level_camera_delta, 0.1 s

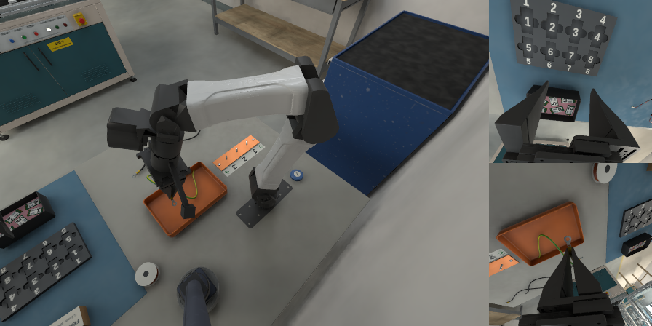R -181 479 237, -35 94 2, -75 -27 -60, 6. L -601 530 129, 3 100 -6, -74 -2 -67, 75. Camera 635, 0 82 57, 100 0 0

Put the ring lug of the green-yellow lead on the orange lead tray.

R507515505502481487494 L500500500
